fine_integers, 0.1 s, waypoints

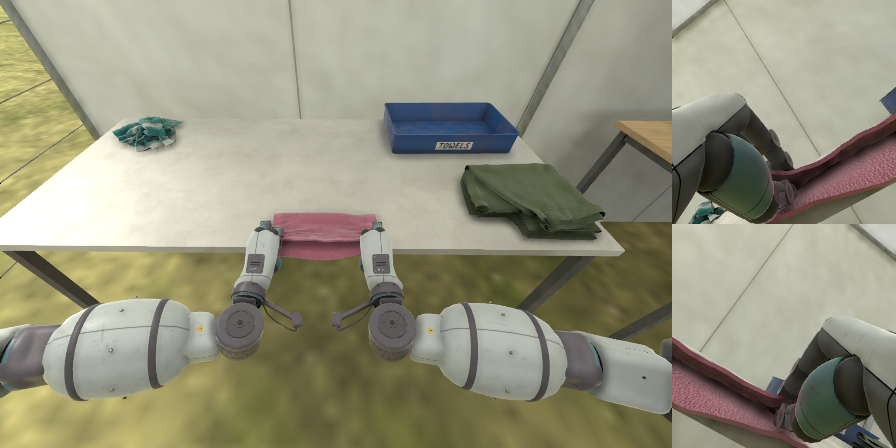R 679 -81 26, 82 -1 -57, 57 0 82, 0, tips 18 51 153, 26 66 155, 6 63 154. L 681 150 24, 82 -1 -57, -57 1 -82, 0, tips 22 -51 152, 31 -68 155, 6 -65 153. Base. Head 0 46. Camera 230 0 544, 70 0 -72, 0 -100 0
67878,-8092,2563,16447,16311,8462,0,1816,5057,15321,2603,6623,15547,594,6286,15407,68065,15015,2372,-16335,16483,-8629,0,2209,-5063,15201,3053,-6777,15494,583,-6452,15324,0,0,0,2,8006

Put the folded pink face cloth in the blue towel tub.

67339,-8090,2423,16389,16226,8526,0,2464,7686,14239,2884,4420,14630,604,5578,15057,67564,14988,2173,-16301,16471,-8615,0,2412,-7084,14400,2945,-5149,14846,630,-5966,15068,-32,32,0,172,8007
